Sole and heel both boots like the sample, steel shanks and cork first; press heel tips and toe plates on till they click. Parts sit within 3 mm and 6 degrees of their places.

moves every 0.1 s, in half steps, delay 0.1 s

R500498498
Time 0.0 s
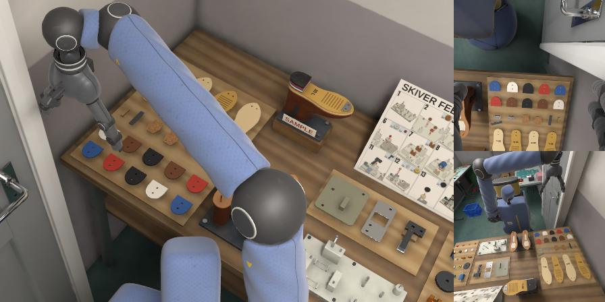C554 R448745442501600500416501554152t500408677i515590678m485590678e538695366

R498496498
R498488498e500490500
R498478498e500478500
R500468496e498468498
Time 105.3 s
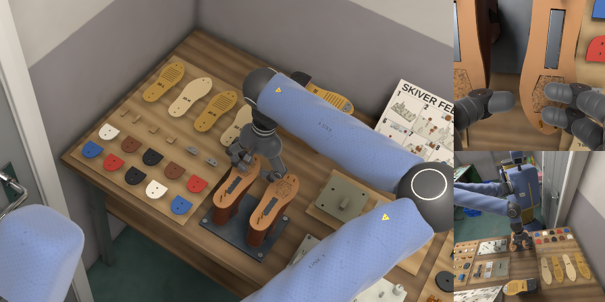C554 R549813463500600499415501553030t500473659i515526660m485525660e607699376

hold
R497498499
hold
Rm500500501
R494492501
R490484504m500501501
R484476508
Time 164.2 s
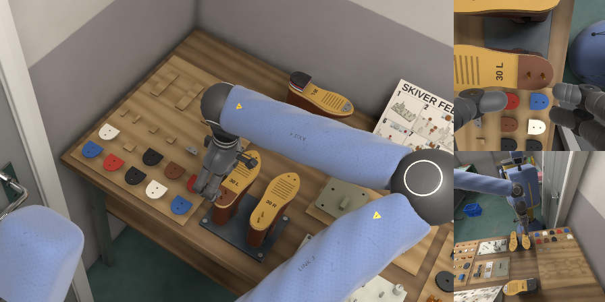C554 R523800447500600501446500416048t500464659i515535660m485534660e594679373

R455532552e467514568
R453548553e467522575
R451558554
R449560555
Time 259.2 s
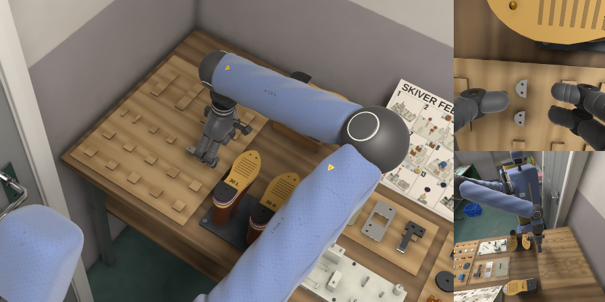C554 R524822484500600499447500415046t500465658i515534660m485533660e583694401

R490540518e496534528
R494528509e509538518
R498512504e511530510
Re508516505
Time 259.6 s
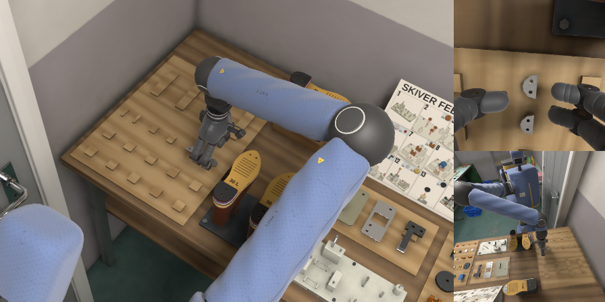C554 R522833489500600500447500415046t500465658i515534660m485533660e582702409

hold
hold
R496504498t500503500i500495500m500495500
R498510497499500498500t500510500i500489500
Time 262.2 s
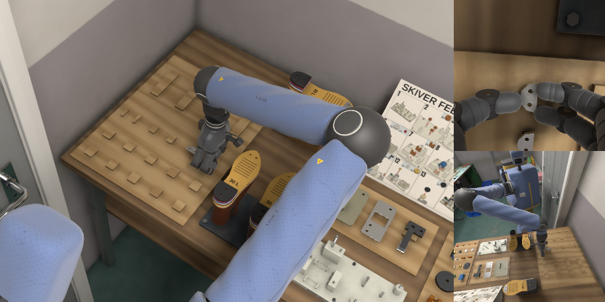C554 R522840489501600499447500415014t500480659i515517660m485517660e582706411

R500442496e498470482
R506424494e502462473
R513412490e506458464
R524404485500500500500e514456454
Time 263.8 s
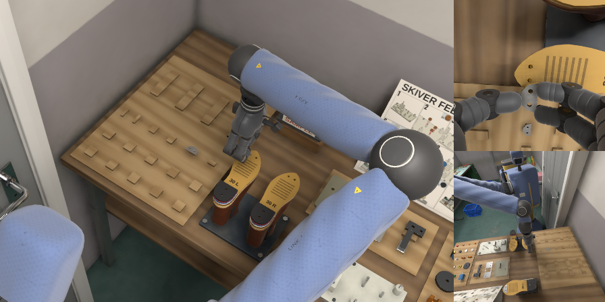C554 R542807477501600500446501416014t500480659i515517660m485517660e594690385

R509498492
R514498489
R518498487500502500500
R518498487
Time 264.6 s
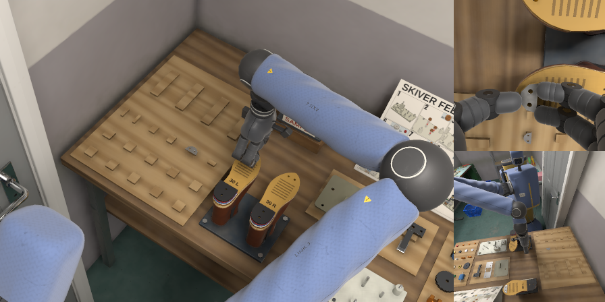C554 R548808474501600500445500416014t500480659i515517660m485517660e598691381

R496504498
R496504498
hold
R497500499
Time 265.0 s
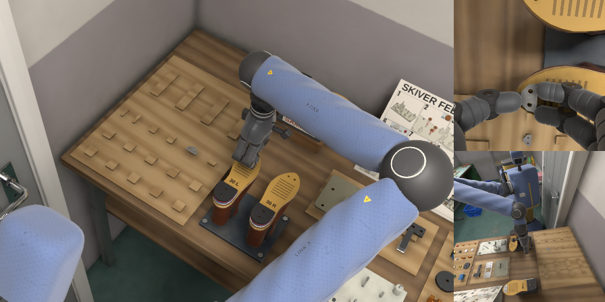C554 R548809474501600500445500416014t500480659i515517660m485517660e598692381

hold
hold
hold
R499502498t500511493i500491496m500491495
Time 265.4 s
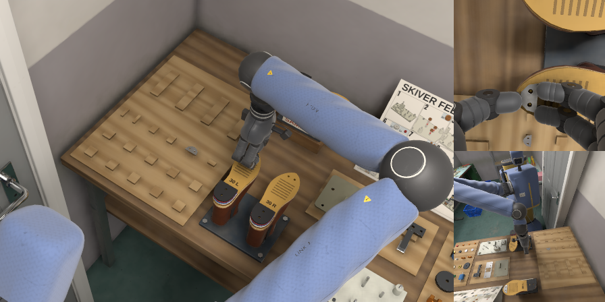C554 R548810474501600500445500416014t500480659i515517660m485517660e598692382

R499506498t500518489i500486493m500485492
R499510498t500520487i500483491m500483491e502506503
R499514498500502500500t500521487e502506503
R499518498
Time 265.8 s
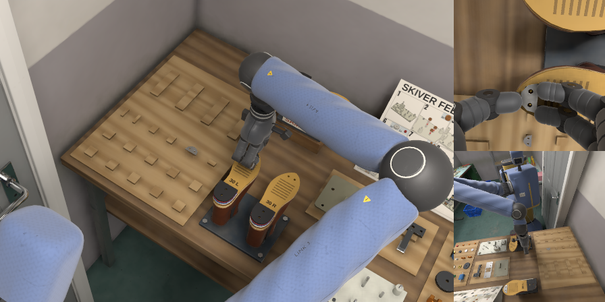C554 R548810474501600500445501416014t500480658i515517660m485517660e598692382

R499522498500500500500i500482491
R499522498
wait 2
R499514498
R499506498
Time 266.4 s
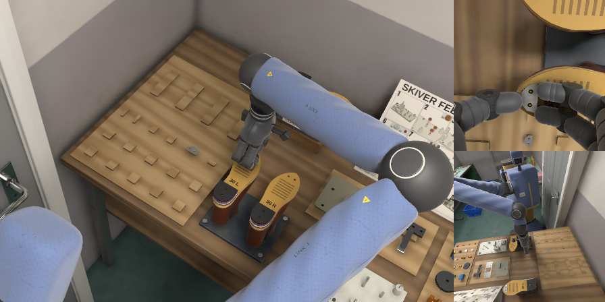C554 R548810474501600501445501417014t500480658i515517660m485517660e598692382

R499498498
R499492498
R496492498
R496492498
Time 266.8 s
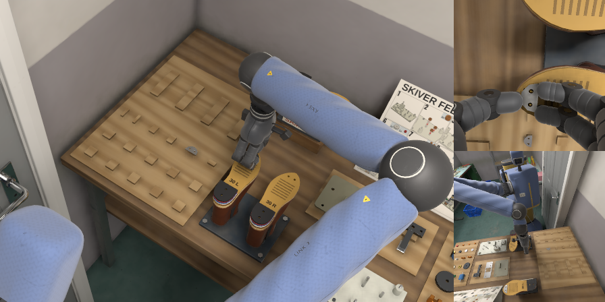C554 R548810474501600500445501417014t500481659i515517661m485517661e598692381

hold
hold
R496496498
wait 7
Rt500515491i500487493m500487493
R497494499t500504498i500496498m500496498
Rt500499500i500501500m500501500
Rt500497500i500503500m500503500
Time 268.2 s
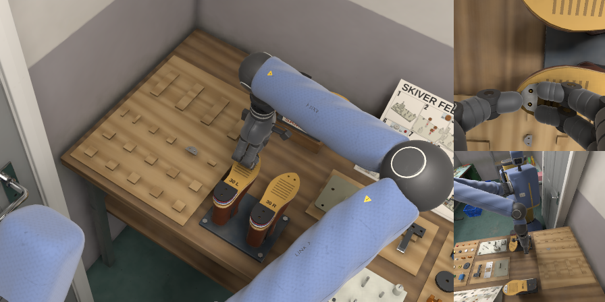C554 R548810474501600500445501417014t500481659i515517661m485517661e598691381

R497494499t500496500i500504500m500504500
R499496498t500494500i500506500m500506500
Rt500497499i500504499m500504499
hold
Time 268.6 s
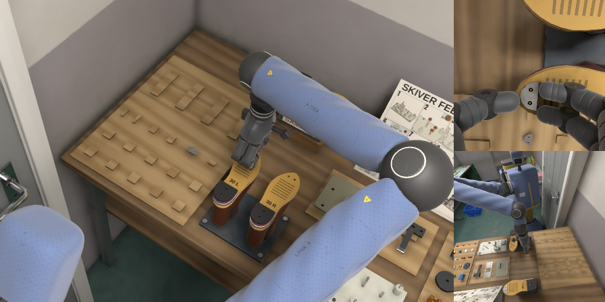C554 R548809474501600500445501417024t500475659i515522661m485522661e598691381

hold
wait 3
R496496498
R494490499
R492482503
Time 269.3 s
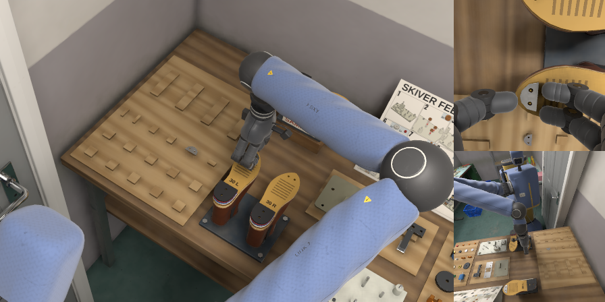C554 R548809474501600500445501417025t500475659i515523660m485523660e598691381

R482478509
R470478516
R458482524
R448490530
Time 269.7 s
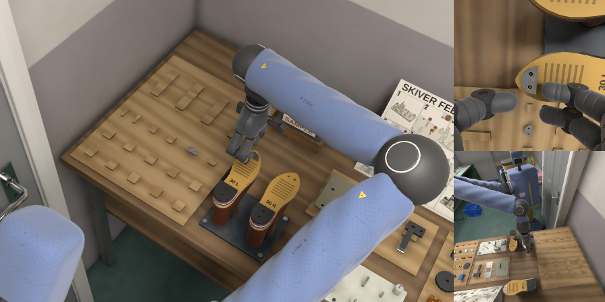C554 R543805476501600500445501417025t500475659i515523660m485523660e596690383

R438508534500498500500e462502549
R433526537e460510558
R433540539e464524563
R436552537e467534565
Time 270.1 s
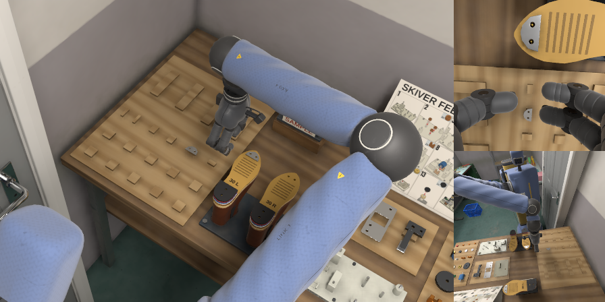C554 R530809484501600500445501416025t500475659i515523660m485523660e587689394

R438560536501498502500e468538562
R440560535
R442560531
R450554529
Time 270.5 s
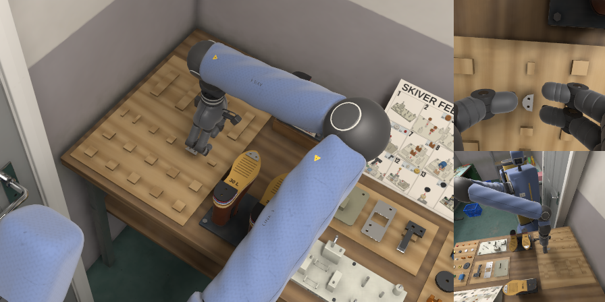C554 R517822493500600500446500416025t500475659i515523660m485523660e578696408

R458542524503498501500
R466530517
R478520509
R487510506
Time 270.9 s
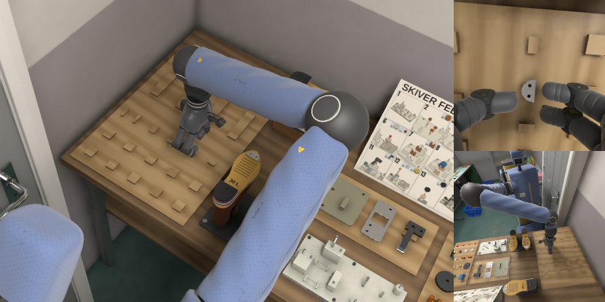C554 R508832498500600500447500415025t500475659i515523660m485523660e571704418

R492502503
hold
hold
hold
R499504498
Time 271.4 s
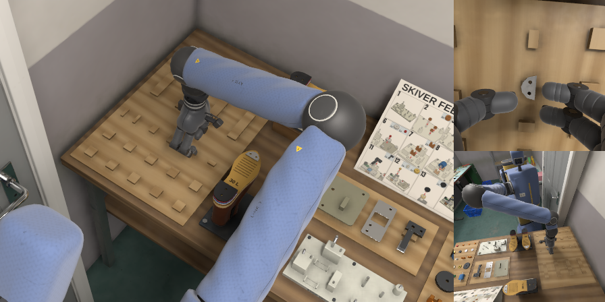C554 R507833498500600501447501415025t500475659i515523660m485523660e571704418

R499510498e494506509
R497520499499500498500
R496526500
R499528498497500499500
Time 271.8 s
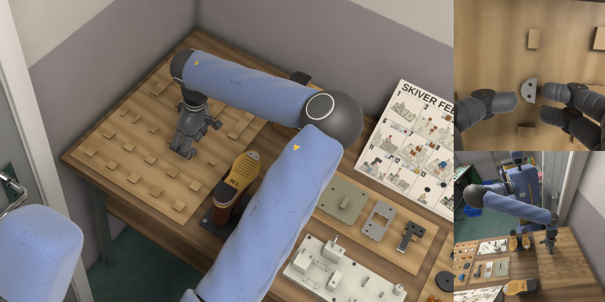C554 R507836498501600500447500415025t500475659i515523660m485523660e570705420

R500522500
R500514500
R499506498
hold
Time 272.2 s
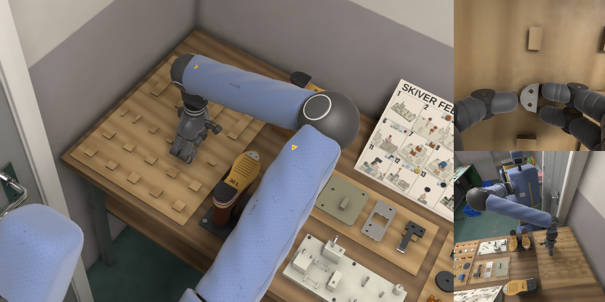C554 R507841498501600499447499415025t500475659i515523660m485523660e570709422

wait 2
R497498499t500507500i500495500m500495500
hold
Ri500495500m500495500
Rt500503500i500495500m500495500
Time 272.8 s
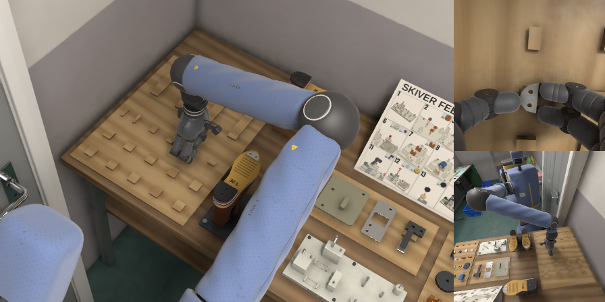C554 R507841498501600499447499415017t500480659i515520660m485520660e570709422

Rt500498500i500499500m500499500
Rt500500498i500498498m500498498
Rt500503497i500497498m500497498
Rt500506497i500495498m500494498
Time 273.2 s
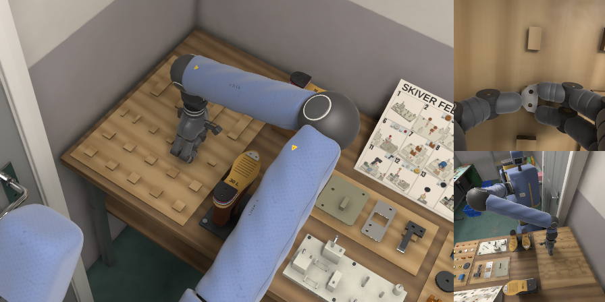C554 R507841498501600499447499415015t500480658i515517660m485517660e570709422

R499492498
R499486498
R502474496
R507460493m500495497
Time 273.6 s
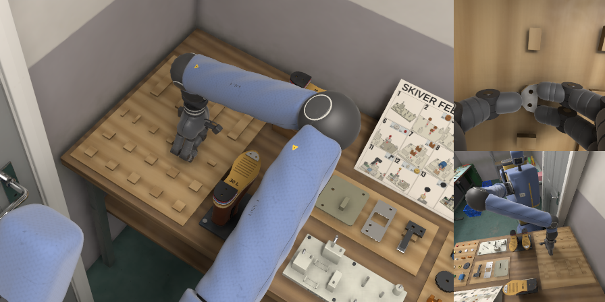C554 R507840498501600499447499415014t500480659i515517660m485517661e570708421

R516446488
R525436480e518464465
R537432472e525460456
R548428468e536462447
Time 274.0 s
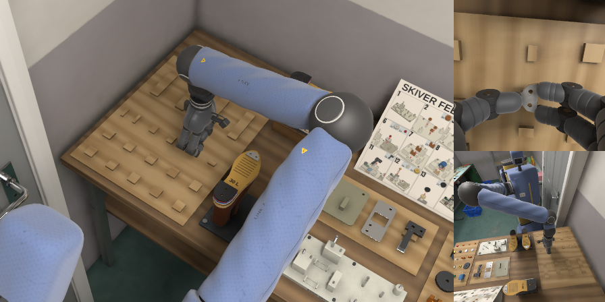C554 R512828495501600499447500415014t500480659i515517660m485517660e573702415

R557432462500500500500e541468441
R563438458e544472438
R567444456e545476436
R569446452e546478434
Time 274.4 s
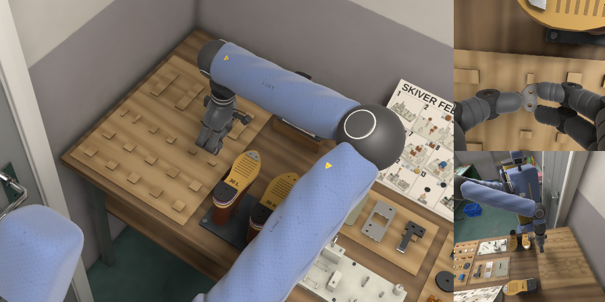C554 R526814487500600500447500415014t500480659i515517660m485517660e583693401

R571450451e545482432
R573460450e545490432
R577472450499502498500e546496434
R579484449e549504434
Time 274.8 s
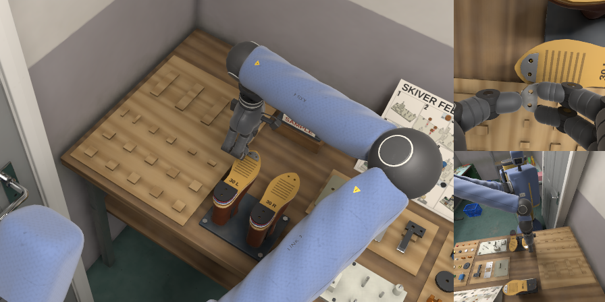C554 R543805476500600500447500415014t500480659i515517660m485517660e593689385

R577494450e546510438
R571506451e545516444
R562510459500500500500e539518452
R550512467
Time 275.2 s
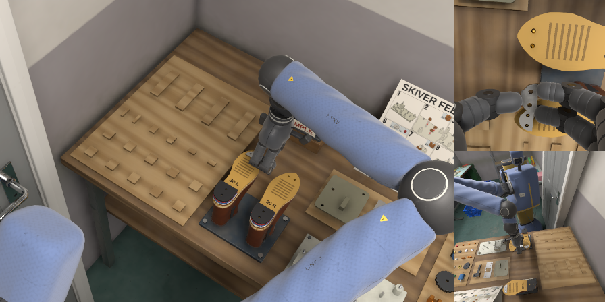C554 R560805466500600500446500416014t500480659i515517660m485517660e604691371

R534510474
R518506484
R509502492
R502498496499500498500
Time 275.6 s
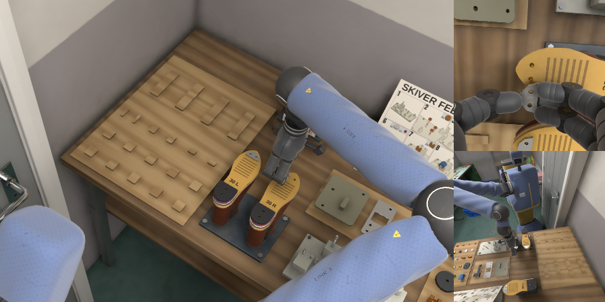C554 R567807461500600501446500416014t500480659i515517660m485517660e610694364

hold
hold
hold
R502496496
R507496493
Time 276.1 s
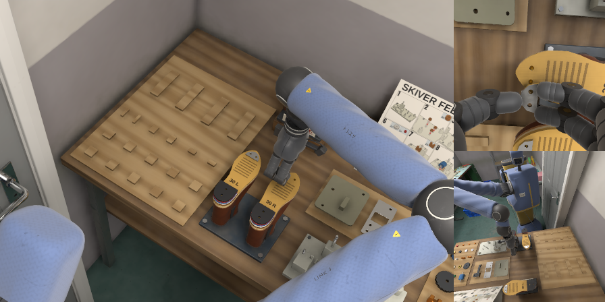C554 R567808461500600500446500416014t500480659i515517660m485517660e610694364

R513498490500502500500
R515498486
R517498485
R516498488
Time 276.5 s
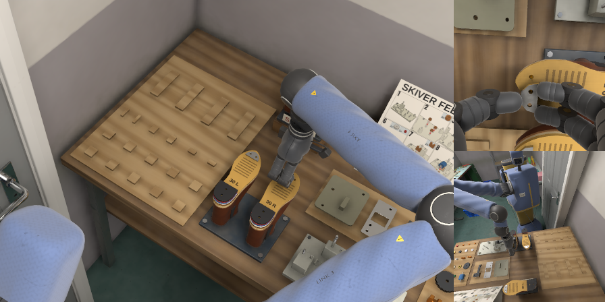C554 R570808459500600500446500416014t500480659i515517660m485517660e611694361

R507500493
R501502497
R497504499e499502503
R497504499e501502502
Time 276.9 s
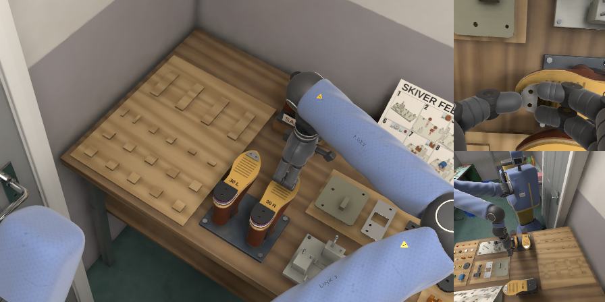C554 R573808458500600500446500416014t500480659i515517660m485517660e612695359

R499502498e503504501
R499502498
R497500499
hold
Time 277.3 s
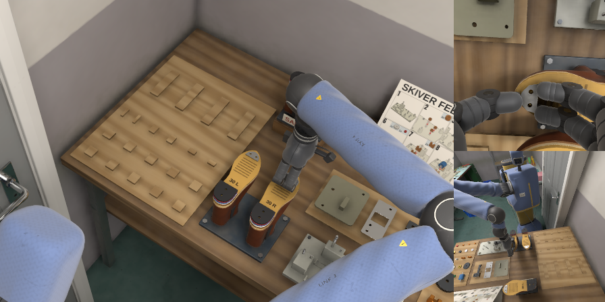C554 R573810458500600500446500416014t500480659i515517660m485517660e612695360

hold
R497502499t500508496i500493497m500493497
R497506499t500514492i500488494m500488494
R497510499t500520488i500483491m500483491
R499514498
R499518498t500521488
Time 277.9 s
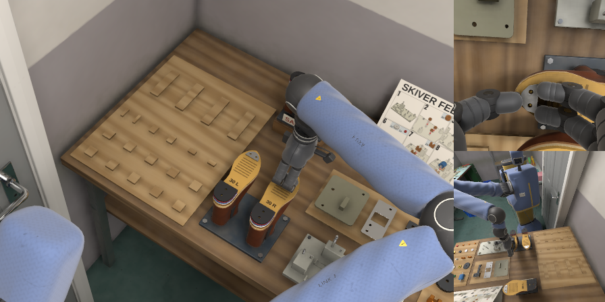C554 R573810458500600500446500416014t500480658i515517660m485517660e613696360

R499522498
hold
hold
R499514498
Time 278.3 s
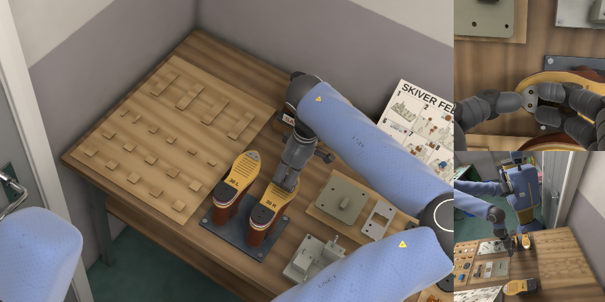C554 R573810458500600500446501416014t500481658i515518660m485517660e613696360

R499506498
R497498499
R497492499
R496490498
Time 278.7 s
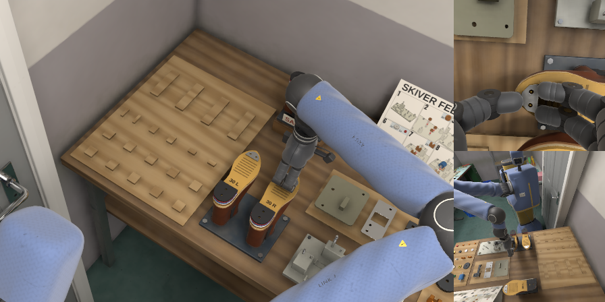C554 R573810458500600500446500416014t500481659i515518661m485518661e613696360

R496492498t500520486i500482489m500481489
hold
hold
R496496498
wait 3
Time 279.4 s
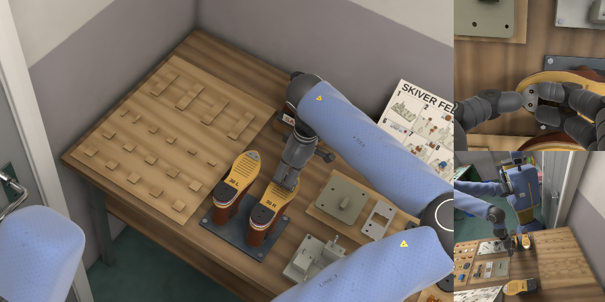C554 R573810458500600500446500416014t500481659i515518661m485518661e613696360

Rt500513492i500489494m500489494
R498494497t500502499i500498499m500498499
R498492497t500499500i500501500m500501500
Rt500497500i500503500m500503500
Rt500496499i500505500m500505500
R497498499t500492500i500508500m500508500
Rt500487500i500512499m500512499
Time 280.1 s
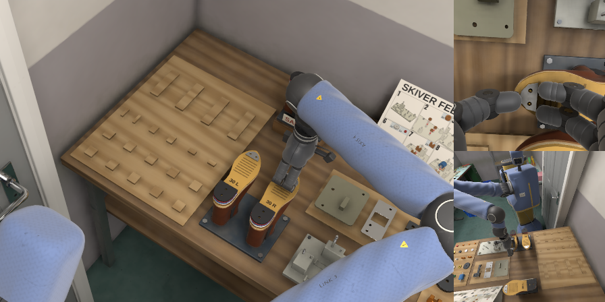C554 R573809458500600500446500416019t500479659i515520661m485520661e613696359

Rt500490500
hold
Rt500499499
hold
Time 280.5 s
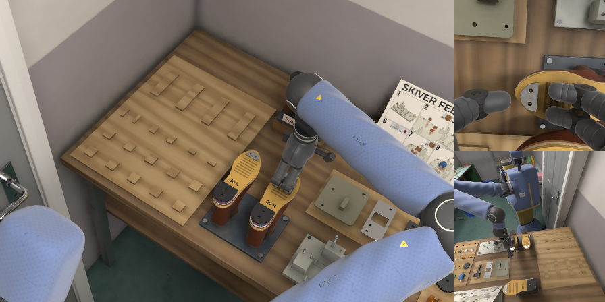C554 R573809458500600500446500416042t500467659i515532660m485531660e613696359

hold
R499494498
R499486498
R498472497
R499456491
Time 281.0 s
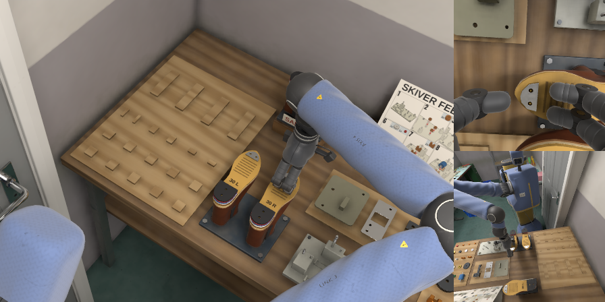C554 R573808458500600500446500416042t500467658i515532660m485532660e613695359

R504444481
R509430469e500478458
R516424454e503478444
R521422440e510484433
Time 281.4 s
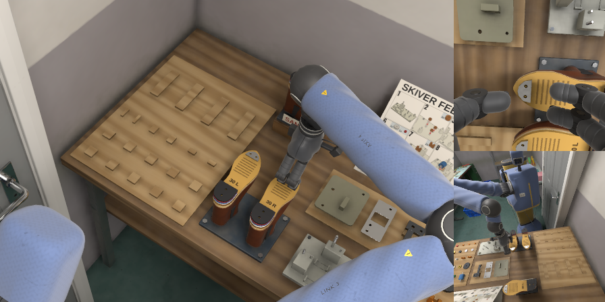C554 R575797454500600500446500416042t500467658i515532660m485532660e613691352

R526430428e515492425
R529440421e517500421
R528450424e511498423
R524460433e501488433
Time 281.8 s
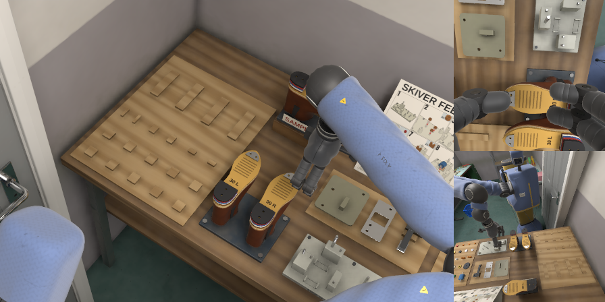C554 R581782439500600501446501416042t500467658i515532660m485532660e616689335

R518470449e493482448
R511478465e494484464
R505488478e496492479
R501494490
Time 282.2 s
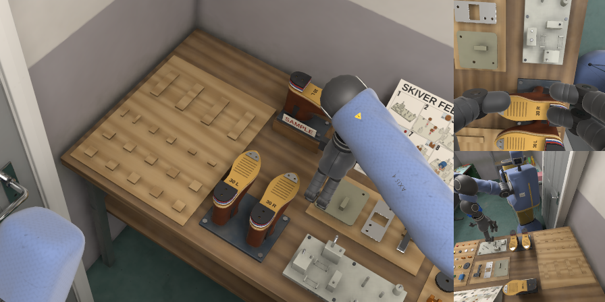C554 R585775428500600501446501416042t500467658i515532660m485532660e615686322

hold
hold
hold
hold
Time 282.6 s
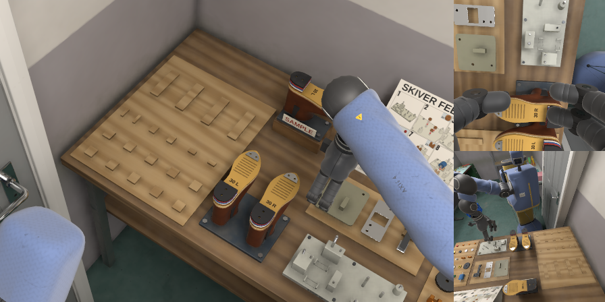C554 R586775426500600500446500416042t500467658i515532660m485532660e614685321

hold
hold
R496496500
hold
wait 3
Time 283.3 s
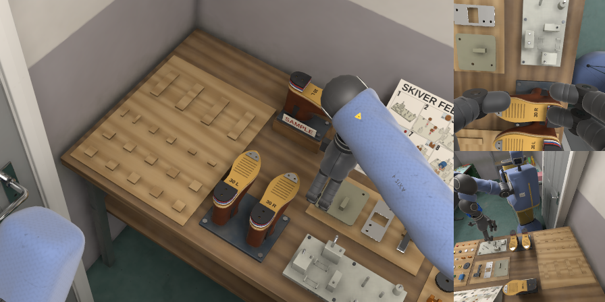C554 R586775427500600500446500416042t500467658i515532660m485532660e614685322

hold
hold
hold
hold
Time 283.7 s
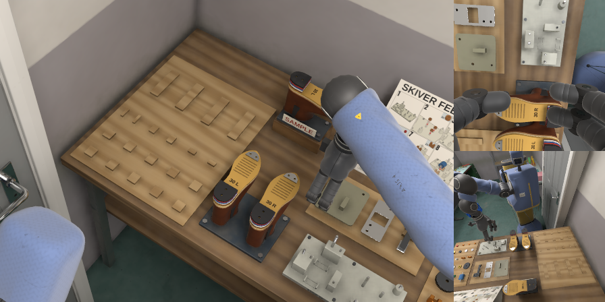C554 R586775427500600500446500416042t500467658i515532660m485532660e614685322

hold
hold
hold
hold
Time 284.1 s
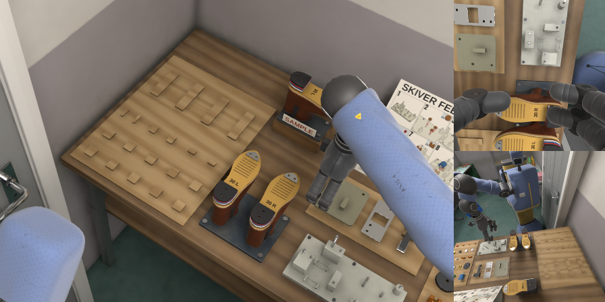C554 R586775427500600500446500416042t500467658i515532660m485532660e614685322

done
